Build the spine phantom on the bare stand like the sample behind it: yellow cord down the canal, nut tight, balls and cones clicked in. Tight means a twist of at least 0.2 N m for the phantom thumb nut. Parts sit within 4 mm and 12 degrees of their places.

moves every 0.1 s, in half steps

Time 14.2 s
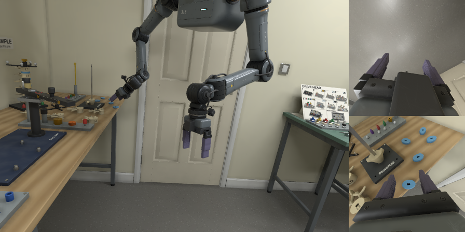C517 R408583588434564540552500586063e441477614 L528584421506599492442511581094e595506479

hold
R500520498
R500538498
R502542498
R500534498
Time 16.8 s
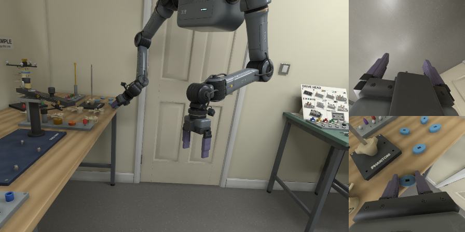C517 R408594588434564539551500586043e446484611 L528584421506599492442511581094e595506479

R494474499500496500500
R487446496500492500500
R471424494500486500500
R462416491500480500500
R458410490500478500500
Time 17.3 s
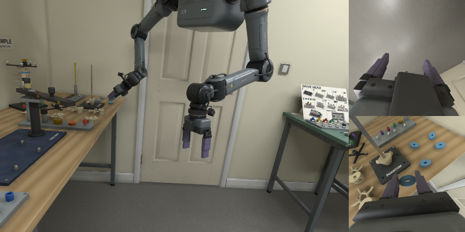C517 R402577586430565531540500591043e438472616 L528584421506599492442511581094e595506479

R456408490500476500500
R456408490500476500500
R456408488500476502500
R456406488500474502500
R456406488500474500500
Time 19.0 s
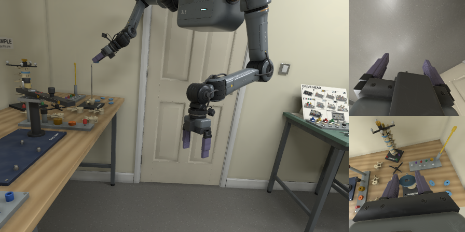C517 R377523580424565495493500600043e439416633 L528584421506599492442511581094e595506479

hold
R482502499
R463502497500502500500
R465502497
R477504497
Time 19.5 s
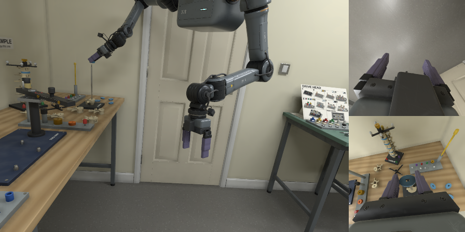C517 R371523579424565496494500600043e439418633 L528584421506599491442511581094e595506479

R490508499
R496510501
hold
hold
hold
R502502500
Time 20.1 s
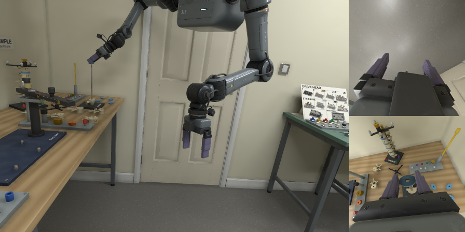C517 R370525579424565496494500600043e438419632 L528584421506599491442511581094e595506479

R502506500
R502510500
R500512502
R500508502
hold
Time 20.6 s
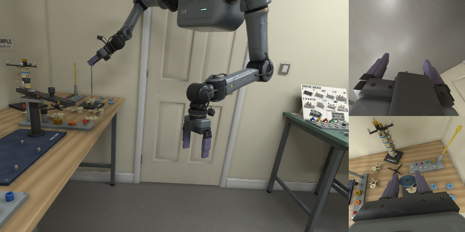C517 R370527579424565496494500600043e437421632 L528584421506599492442511581094e595506479

hold
R500512500
R500526500
R500534498
R500536500
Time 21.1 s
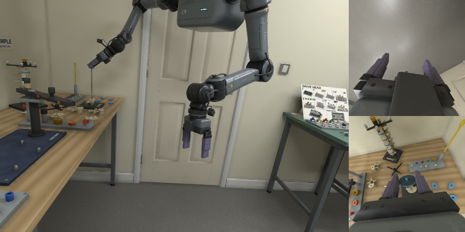C517 R370533579424565495494500600043e436425631 L528584421506599491442511581094e595506479

R500550500
R500568500
R500584500
R500594500
R500598500
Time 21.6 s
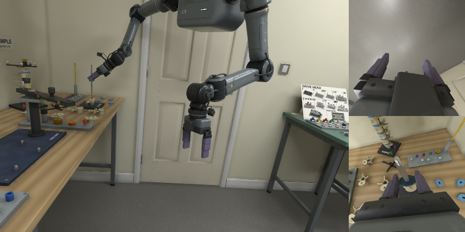C517 R370554579424565495494500600043e433442627 L529584421506599491442511581094e595506479

R500598500500500502500
R500594502
R500584500e499568466
R500568500
R500552500
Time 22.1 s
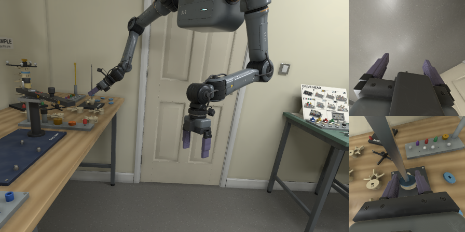C517 R370577579423564495494500600043e432462618 L529584421506599491442511581094e595507479

R500538502
R500526500500500500514
R500514500
hold
hold
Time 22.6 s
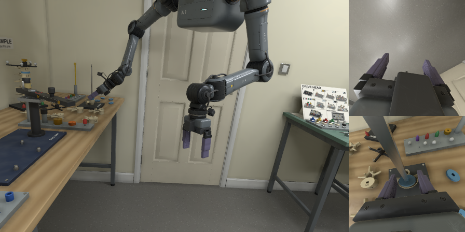C517 R370582579423564495494500600057e433467615 L528584421506599492442511581094e595506479

hold
hold
hold
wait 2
R523484503
R546470499
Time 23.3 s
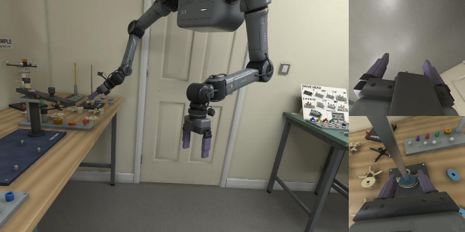C517 R372581579423564495494500600057e433466616 L528584421506599491442511581094e595507479

R556470480500498500500
R551478450500496500513
R534494418500494500500
R513510399500492500500
R490516394498492500500
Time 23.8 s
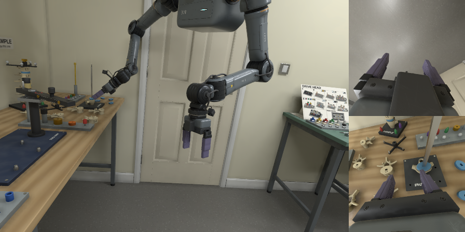C517 R383577563424564492489500599070e433468615 L529584421506599492442511581094e595507479

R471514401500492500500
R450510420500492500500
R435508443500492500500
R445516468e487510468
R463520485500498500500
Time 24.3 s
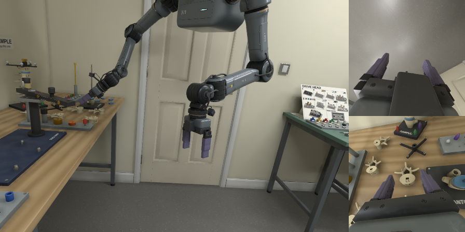C517 R370581544424564487483500599070e430476603 L528584421506599491442511581094e595506479

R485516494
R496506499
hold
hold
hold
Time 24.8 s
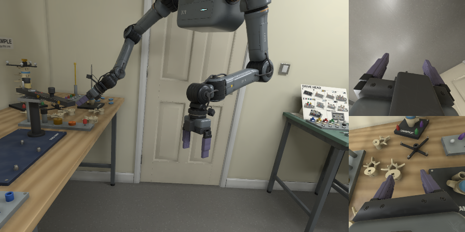C517 R368583543424564487483500598070e430477601 L528584421506599492442511581094e595507479

hold
hold
R491494481500496500500
R482490460500494500500
R476488445500492500500
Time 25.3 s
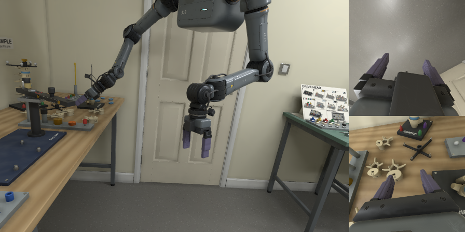C517 R366582539425564485480500598070e429477600 L528584421506599492442511581094e595507479

R477490443500492498500
R482502458500494500500
R491514477500496500500
R499514490
hold
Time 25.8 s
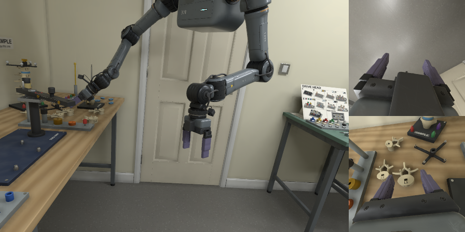C517 R362583530426564481475500597070e428480594 L529584421506599491442511581094e595507479

hold
hold
hold
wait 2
R497520496
R497538490
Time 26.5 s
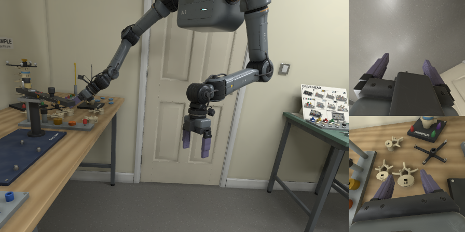C517 R361584530426564481475500597070e429481592 L528584421506599492442511581094e595507479

R498542488
R497536492
R497528496
R500520498
R500512500
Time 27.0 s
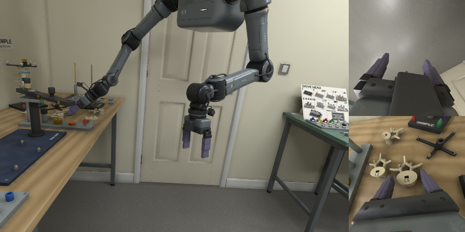C517 R361593527426564481475500597070e432487584 L528584421506599491442511581094e595507479

hold
hold
R500500500500500500460
R500500500500500500460
R500500498498500500460
hold
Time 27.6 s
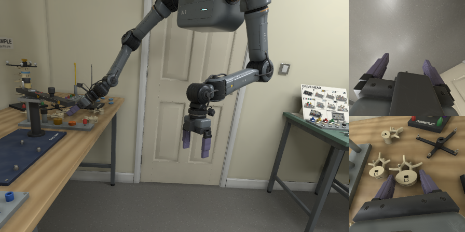C517 R361594528426564481475501597059e432488584 L528584421506599492442511581094e595507479

R500500500500500500460
R500500500500500500460
R500500500500500500490
R500500500500500500490
R500500500500500500490
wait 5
R501474504
R501444510500502500500
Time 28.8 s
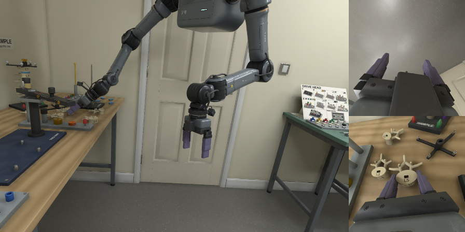C517 R361590528426564481476501597051e431486586 L529584421506599491442511581094e595507479

R498420525500504500500
R499410533500504500500
R502406540500504500500
R503408546500506500500
R504410552500506500500
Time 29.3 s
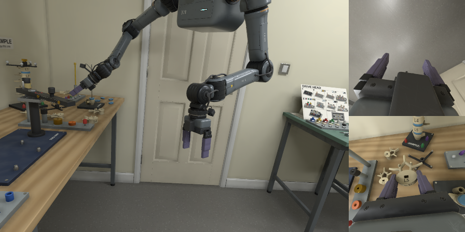C517 R362566538425564485480500598051e427469605 L528584421506599492442511581094e595507479

R504412556500506500500
R503414560500506500500
R503416562500506500500
R503416564500506500500
R505418564500506500500
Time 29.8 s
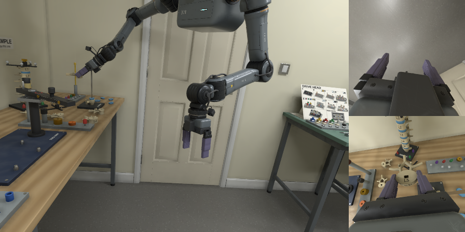C517 R363542555424564489486501599051e429447621 L528584421506599492442511581094e595507479

R504418566500506500500
R504424568500506500500
R505436572500506500500
R505450574500506500500
R505466564500504500500
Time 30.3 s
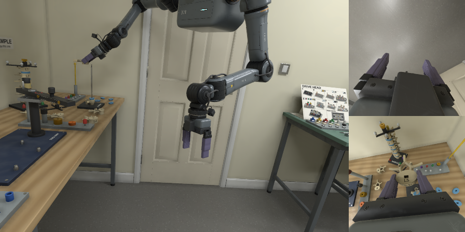C517 R365524574424564493491501600051e436424631 L528584421506599492442511581094e595507479

R505480548500504500500
R502490526
hold
hold
hold
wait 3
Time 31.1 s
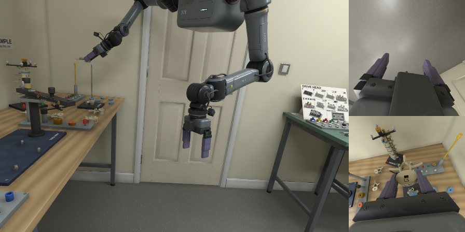C517 R365522579424564494493501600051e438418632 L528584421506599492442511581094e595507479

R516500502
R533500503500498500500
R531502504
R521506503
R510508501
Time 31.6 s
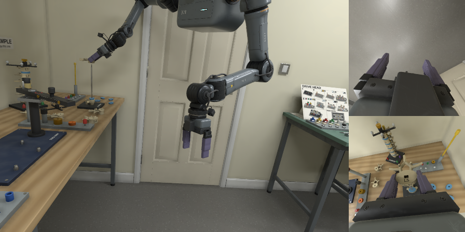C517 R372523580424565493492501600051e439417633 L528584421506599492442511581094e595507479

R502508500
R500506500
hold
R500500500
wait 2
R498502498
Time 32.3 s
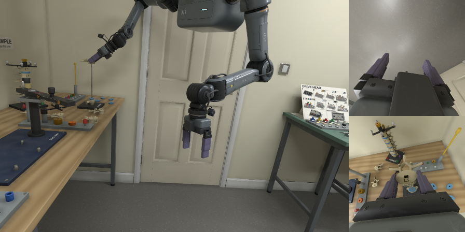C517 R372524579424564493492501600051e438418633 L528584421506599492442511581094e595507479

R498506498
R500510500
R502512500
hold
hold
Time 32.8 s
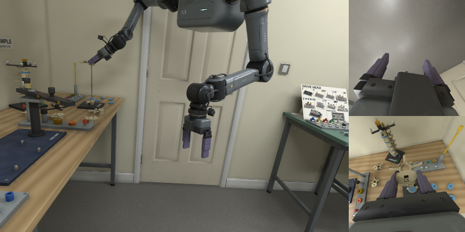C517 R371526579424564493492501600051e438420632 L529584421506599491442511581094e595507479

hold
R500512500
R500524500
R500532500
R500536500
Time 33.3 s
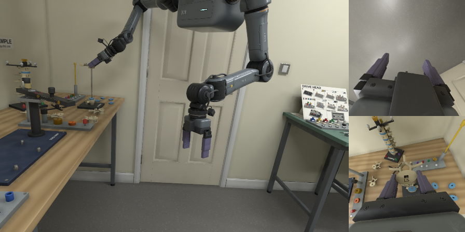C517 R371532579424565493492501600051e436424631 L528584421506599491442511581094e595507479

R500548500
R500562500
R500580500
R498592500
R500596500
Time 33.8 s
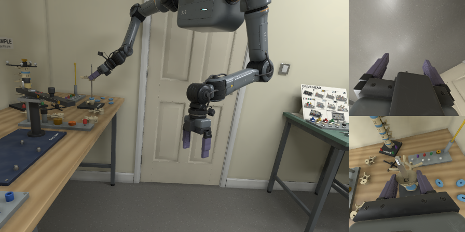C517 R372553579424565493492501600051e433440628 L529584421506599491442511581094e595507479

R498594500e491580467
R500588500
R500580500
R498564500
R498548500
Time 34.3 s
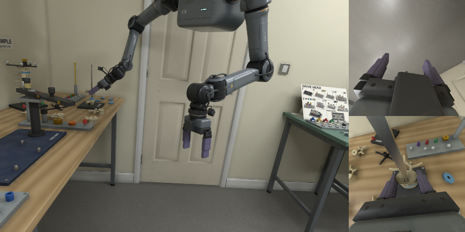C517 R371575579424564493492501600051e432460619 L529584421506599491442511581094e595506479

R500534500
R500524500500500500513
R500512500
R500504500
hold
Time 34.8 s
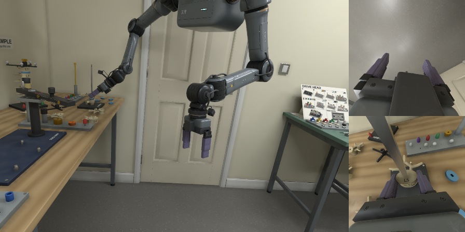C517 R371579579424564493492501600057e433465617 L528584421506599491442511581094e595506479

hold
hold
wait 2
R523484503
R546470507500502500500
R561472529500508500500
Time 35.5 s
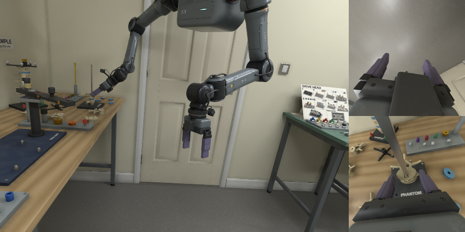C517 R376576580424564494492500600064e433462619 L528584421506599492442511581094e595506479

R560482552500514500500
R550502578500520500500
R538522595500526502500
R533528600500530502500
R530528591500528500500
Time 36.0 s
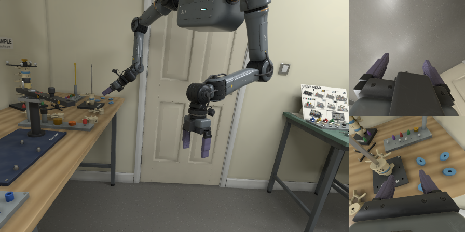C517 R389577601424564510513500599064e437460624 L529584421506599492442511581094e595506479

R520530564500518500500
R511532537500510500500
R507520517502506500500
hold
hold
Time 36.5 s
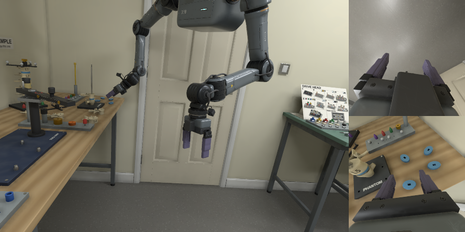C517 R393583611425564517523500597064e439464623 L529584421506599491442511581094e595506479

R500500500
hold
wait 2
R500520500
R502538498e503532481
R503542495
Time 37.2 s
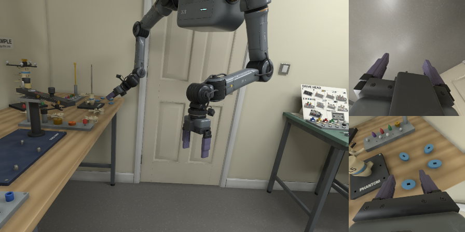C517 R393587611425564517523500597064e440468621 L528584421506599492442511581094e595506479

R500534498
R500528502
R502522500
R502512498
hold
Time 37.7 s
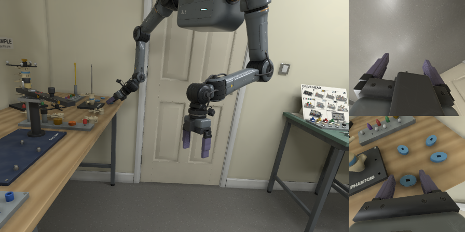C517 R393594610425564517523500597064e442474618 L529584421506599491442511581094e595506479

hold
R500500502500500498460
R500500500498500498460
R500500500498500500460
hold
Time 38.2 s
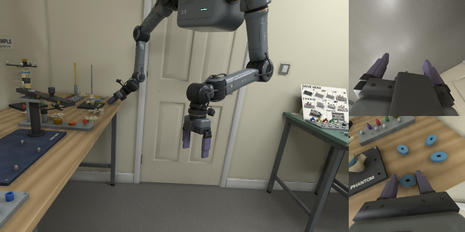C517 R393594611426565517523501597045e442474618 L528584421506599492442511581094e595506479

R500500500500500500460
R500500500500500500490
R500500500500500500490
R500500500502500500490
hold
R500500500500500500500
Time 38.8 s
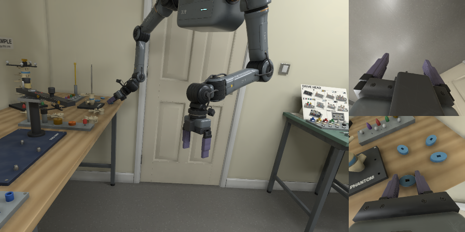C517 R393594611426565517523500597043e442474618 L528584421506599492442511581094e595506479

hold
hold
R497474494
R492446487500496500500
R484426476500492500500
R481416464500490500500
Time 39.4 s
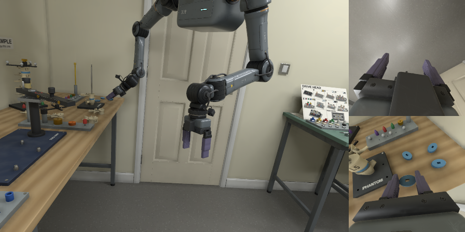C517 R391584608425565515520500598043e439465622 L528584421506599492442511581094e595506479

R478410459500488500500
R477408457500488500500
R477406457498488500500
R477406455498486502500
R477408457500486502500
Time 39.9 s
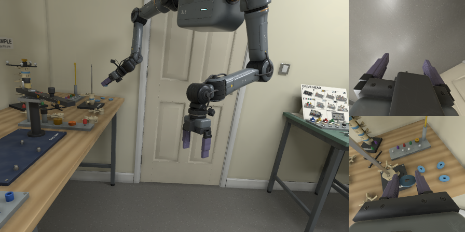C517 R386559596424565507509500600043e435444628 L528584421506599492442511581094e595506479

R477410457500488500500
R475408457500488500500
R477408457498488500500
R480412460498488500500
R481420464500490500500
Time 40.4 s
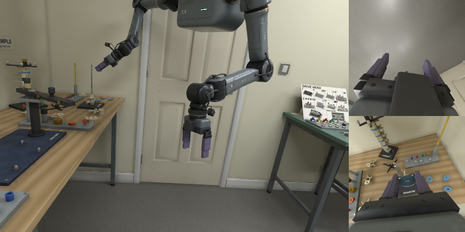C517 R380533584423564498497501600043e436423632 L528584421506599492442511581094e595506479

R485436470500492500500
R489454477500494500500e518470510
R494476489500496500500e511484506
hold
hold
